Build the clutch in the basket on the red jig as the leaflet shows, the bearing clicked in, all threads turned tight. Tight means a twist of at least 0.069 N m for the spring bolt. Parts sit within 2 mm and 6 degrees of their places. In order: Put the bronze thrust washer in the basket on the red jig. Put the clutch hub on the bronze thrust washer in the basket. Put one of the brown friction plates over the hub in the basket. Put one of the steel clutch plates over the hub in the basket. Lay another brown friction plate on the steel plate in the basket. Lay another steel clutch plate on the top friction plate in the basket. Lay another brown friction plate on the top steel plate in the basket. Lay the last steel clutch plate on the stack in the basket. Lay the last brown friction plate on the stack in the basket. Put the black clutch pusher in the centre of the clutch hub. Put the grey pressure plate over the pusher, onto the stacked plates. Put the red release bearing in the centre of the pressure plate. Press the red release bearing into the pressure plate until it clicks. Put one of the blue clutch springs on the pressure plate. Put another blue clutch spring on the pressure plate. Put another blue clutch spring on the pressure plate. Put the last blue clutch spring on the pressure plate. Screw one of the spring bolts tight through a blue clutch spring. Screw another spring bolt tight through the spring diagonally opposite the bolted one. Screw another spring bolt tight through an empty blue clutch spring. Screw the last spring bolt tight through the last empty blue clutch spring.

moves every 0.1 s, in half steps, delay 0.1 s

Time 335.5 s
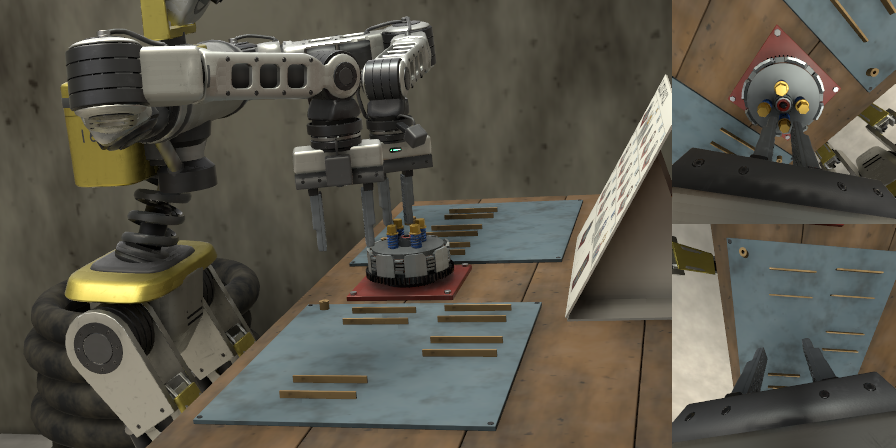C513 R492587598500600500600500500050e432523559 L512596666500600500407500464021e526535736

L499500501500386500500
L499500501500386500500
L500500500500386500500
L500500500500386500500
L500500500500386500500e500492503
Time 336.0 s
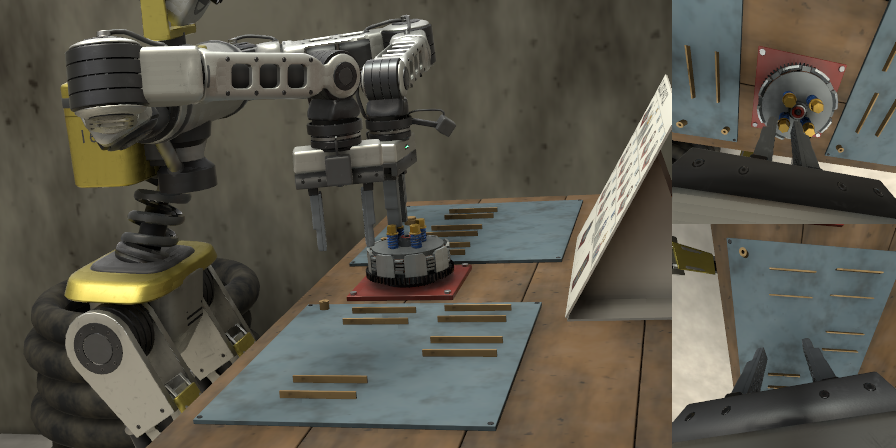C513 R492587598500600500600500500050e432523559 L512596666500600500488500401021e526535736

L500500500500386500500
L500500500500386500500
L500500500500384500500
L500500500500384500500
L500500500500386500500
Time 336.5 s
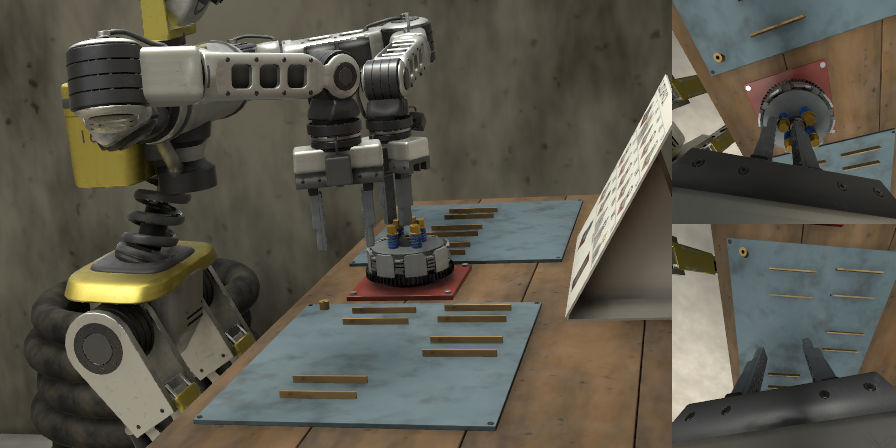C513 R492587598500600500600500500050e432523559 L512596666500600500583500444021e526534736

L500500500500386500500e500494500
L500500500500386500500
L500500500500386500500
L500502500500386500500
L500500500500386500500e499488499
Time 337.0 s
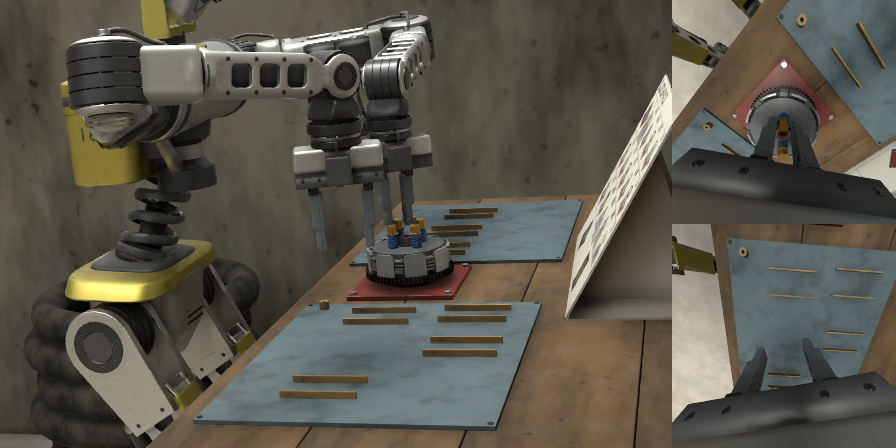C513 R492587598500600500600500500050e432523559 L512596666500600500588500548021e526533736

L500500500500386500500
L500498500500386500500
L500500500500386500500
L500500500500386500500
L499500499500386500500
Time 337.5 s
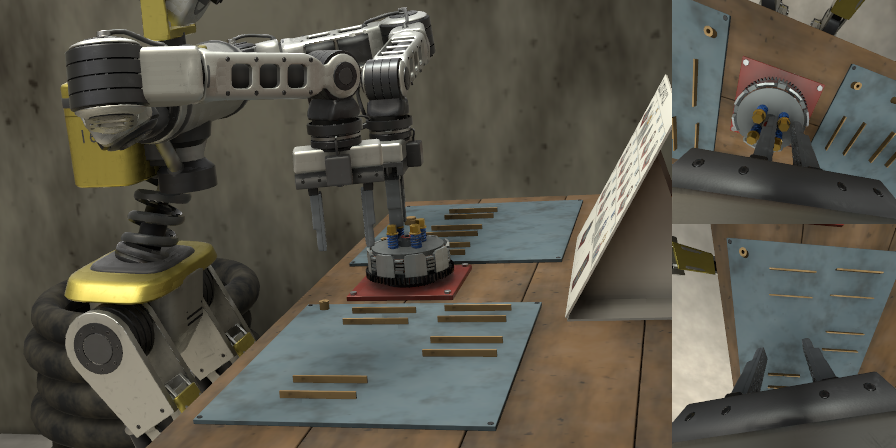C513 R492587598500600500600500500050e432523559 L512597666500600500499500600021e526532736

L500500500500404500500
L500500500500448500500
L500500500500484500494
hold
L500500500500502500495
